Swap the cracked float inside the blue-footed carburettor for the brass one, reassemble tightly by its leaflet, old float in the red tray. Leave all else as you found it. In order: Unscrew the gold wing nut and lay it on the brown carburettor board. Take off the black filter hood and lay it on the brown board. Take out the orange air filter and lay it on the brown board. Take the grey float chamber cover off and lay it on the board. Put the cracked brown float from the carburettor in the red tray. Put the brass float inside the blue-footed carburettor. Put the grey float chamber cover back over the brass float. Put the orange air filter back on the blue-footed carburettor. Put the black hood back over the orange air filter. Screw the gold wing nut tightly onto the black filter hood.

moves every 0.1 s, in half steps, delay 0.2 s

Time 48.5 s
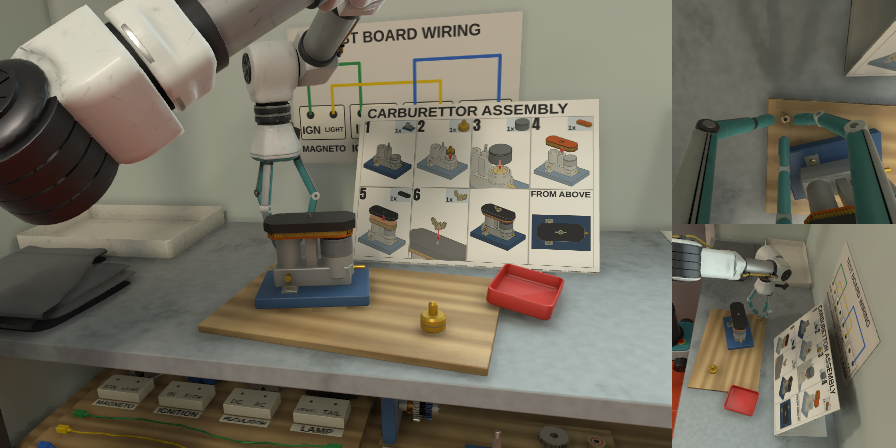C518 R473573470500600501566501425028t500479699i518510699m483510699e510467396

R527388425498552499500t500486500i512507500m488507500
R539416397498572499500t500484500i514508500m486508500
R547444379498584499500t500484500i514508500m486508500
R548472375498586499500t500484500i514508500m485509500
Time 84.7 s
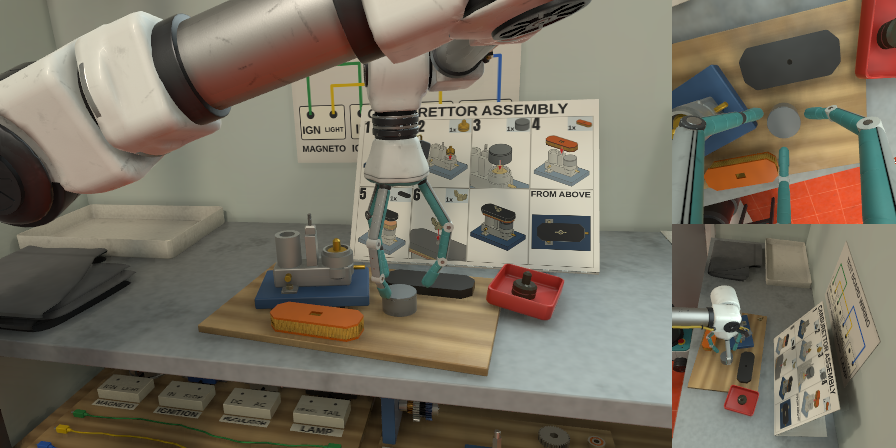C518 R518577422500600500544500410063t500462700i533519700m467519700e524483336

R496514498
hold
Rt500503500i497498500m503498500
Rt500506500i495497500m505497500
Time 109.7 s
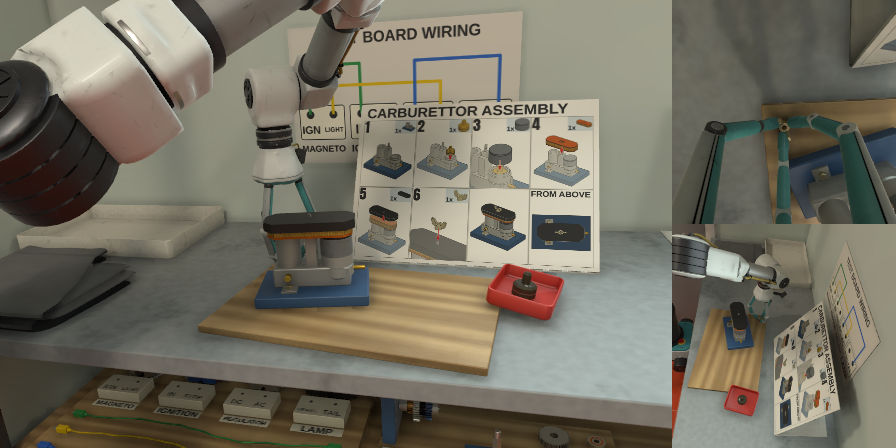C518 R473585470501600500559500419011t500488699i511505699m490505699e508467401

R500398496500390500500
R504388484500370500500
R508390475500360500500
R516400457498356499500
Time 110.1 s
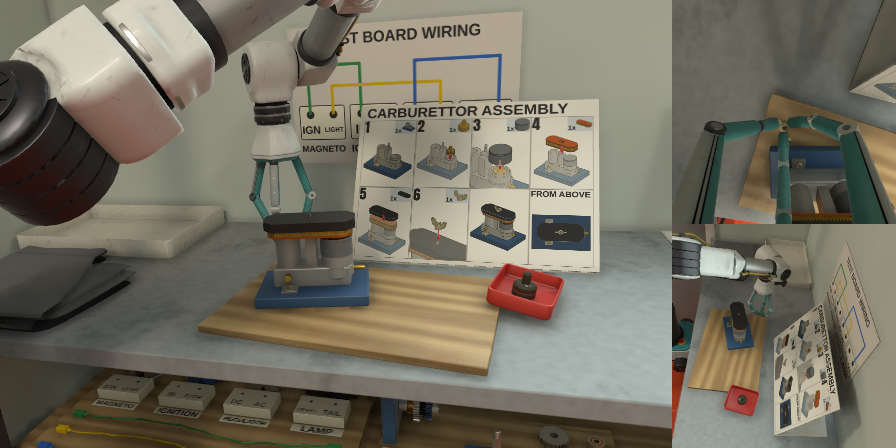C518 R474573470500600500588500453011t500488699i511506699m490505699e510466396

R522412442498354499500e544528427
R532426424498356499500
R539438408498358499500
R546452396498360499500
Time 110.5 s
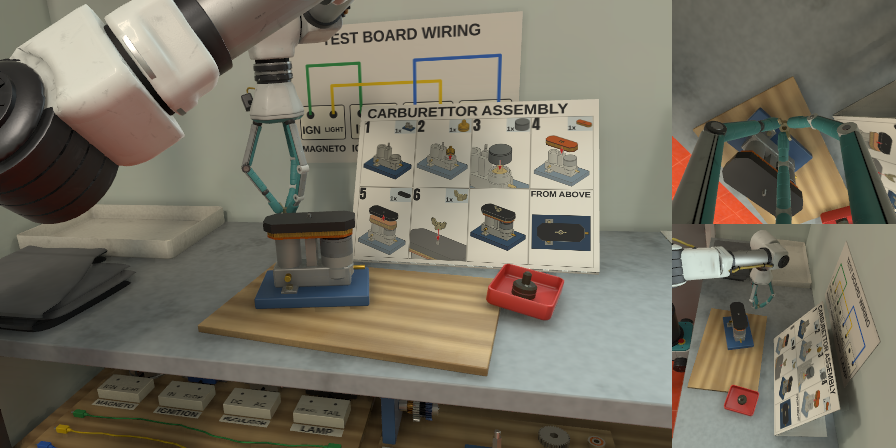C518 R476558463500600501596500529011t500488699i511506699m490505699e515467386

R546464391498364499500
R538484410498382499500
R526498433498404499500
R514506462498438499500
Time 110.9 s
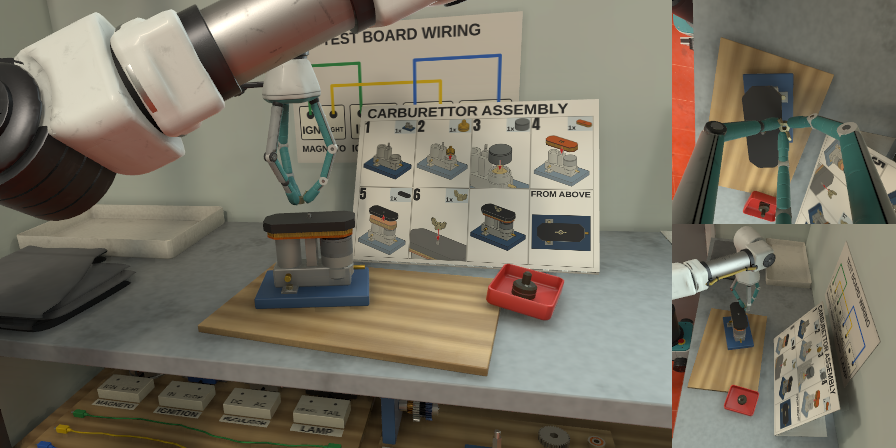C518 R483551449500600501557499582011t500488699i511506699m490505699e523475369

R503504482
hold
hold
hold
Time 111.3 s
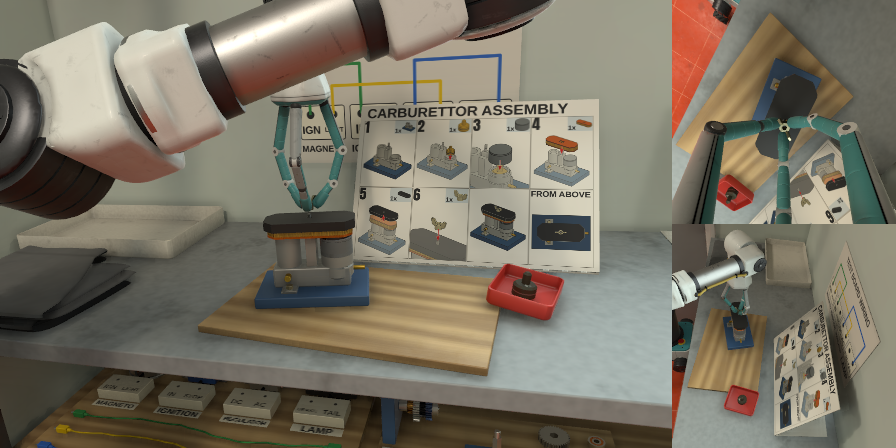C518 R487551441500600501518499598011t500488699i511506699m490505699e527483361

Ri494496498m506500498
hold
R498502499
R496506498
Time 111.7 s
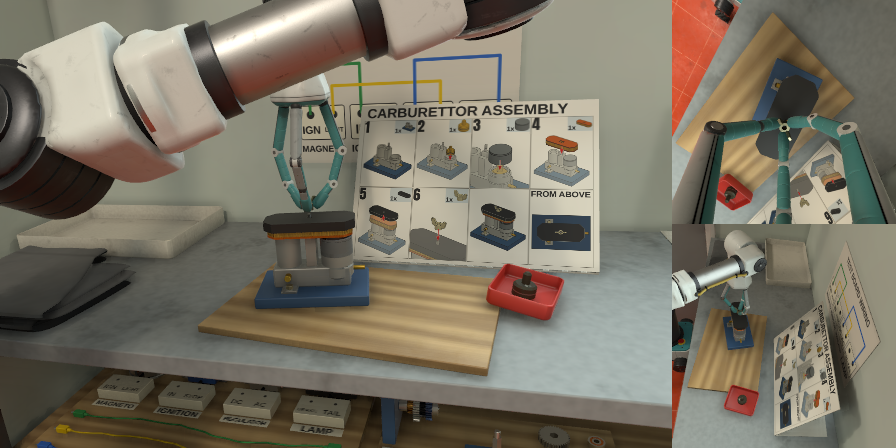C518 R487551441500600500517500599011t500488699i511505699m490506699e527483361

R496508498
R496510498
R498508499
R498504499500508500500
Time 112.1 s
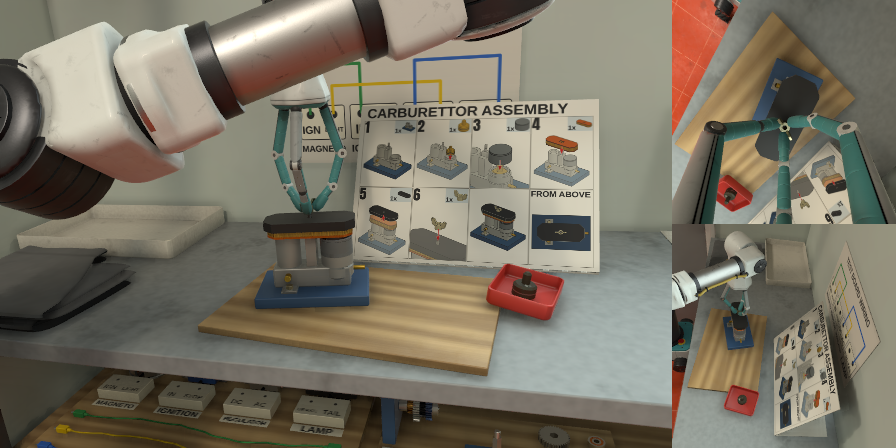C518 R487552441500600500517500599011t500488699i511505699m490506699e527483361

R498502499500548500500e503510499
R496500498500598500500i493498498
R496500498500634500500t500503499i493497498m505497499
R496498498500654500500
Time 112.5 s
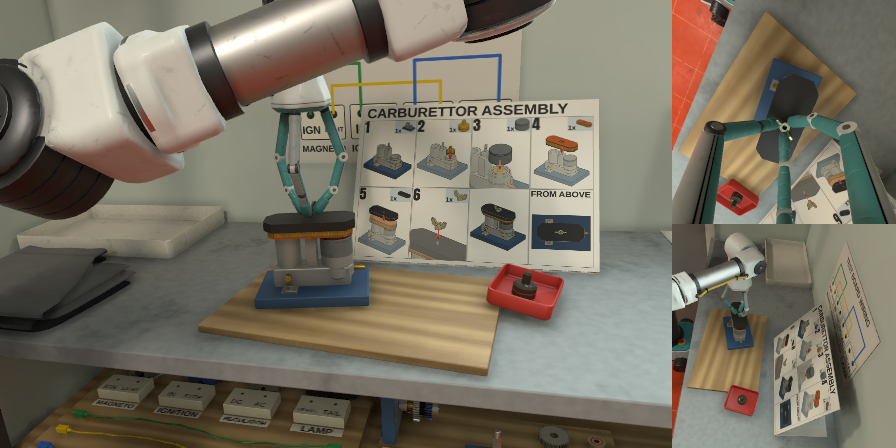C518 R487553441500600500529500596011t500488699i512505699m491506698e527483361

R496498498500660500500e498494495
R496500498500662500500
R496498498500664500500
R496498500500664500500e497492497
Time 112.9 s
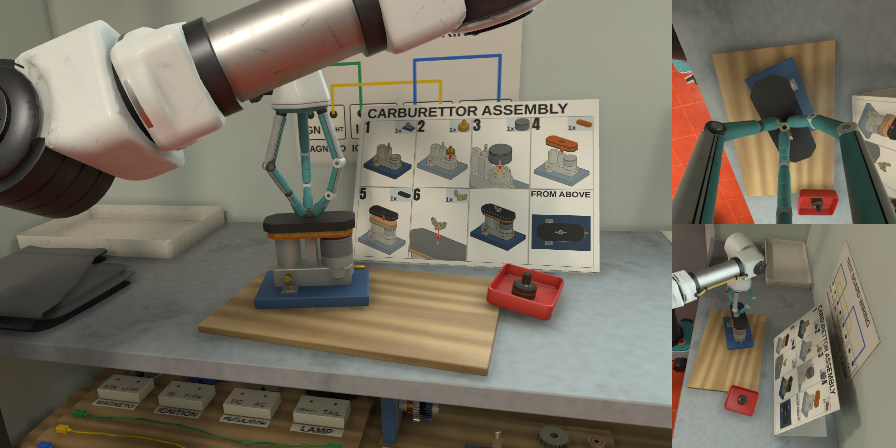C518 R487553441500600500585500553010t500488699i512505699m491506699e526482361

R496498500500664500500
R496500500500664500500t500503499i494498498m503498498
R496500500500664500500t500502500m502498499
R497500501501664498500t500502499m503498498e495486496
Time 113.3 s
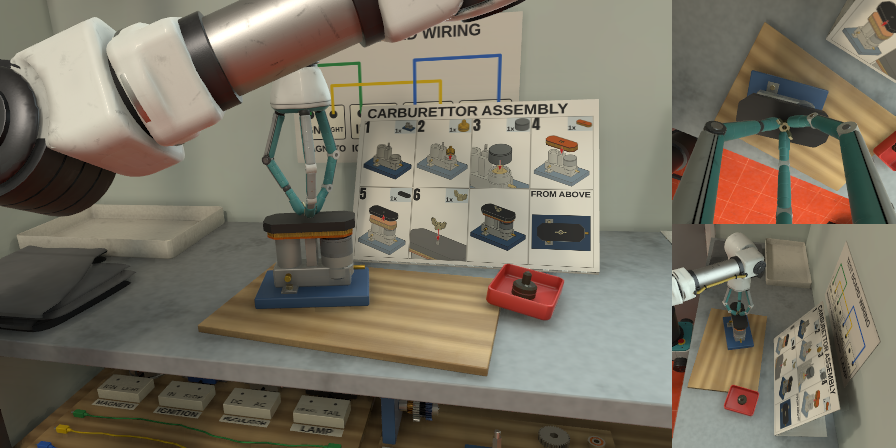C518 R487553441500600500590500457011t500488699i512505699m491506699e525479361

R498498499498664499500t500503499i493497498m504497498
R498498499500664500500
R498498499500664500500
R498498499500664500500t500502500i495498499m503498500e492482494
